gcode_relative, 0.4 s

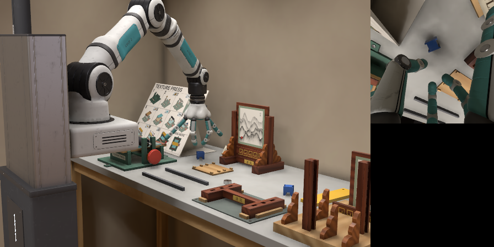R 627 268 83, -1 -1 -100, -27 -96 1, 40, tips 0 -28 147, 113 -36 129, 16 22 146, -16 23 146, -113 -37 129. Base. Camera -514 -1349 494, 55 82 -17, 83 -56 0

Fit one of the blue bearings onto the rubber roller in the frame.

G91 G1 X28.1 Y18.7 Z-40.0 A-0.3 B-0.2 C-9.8 S39.9
